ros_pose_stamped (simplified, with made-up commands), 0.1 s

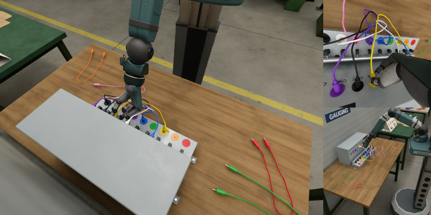R 732 -111 983, 74 -53 -41, -2 60 -80, 1, tips 17 35 125, 17 57 126, 6 45 63. Camera 929 135 1447, -51 -20 -83, -35 94 -1
pose: {position: {x: 0.7322, y: -0.1109, z: 0.9830}, orientation: {x: -0.188, y: 0.818, z: -0.407, w: 0.359}}
gripper: {position: 0.0014}
thumb: {thumb_x: 0.0168, thumb_y: 0.0349, thumb_z: 0.1246}
index: {index_x: 0.0171, index_y: 0.0572, index_z: 0.1258}
middle: {middle_x: 0.0063, middle_y: 0.0453, middle_z: 0.0632}

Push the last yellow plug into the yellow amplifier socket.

pose: {position: {x: 0.7343, y: -0.1100, z: 0.9845}, orientation: {x: -0.205, y: 0.803, z: -0.417, w: 0.375}}
gripper: {position: 0.0005}
thumb: {thumb_x: 0.0168, thumb_y: 0.0534, thumb_z: 0.1176}
index: {index_x: 0.0191, index_y: 0.0382, index_z: 0.1178}
middle: {middle_x: 0.0063, middle_y: 0.0453, middle_z: 0.0631}
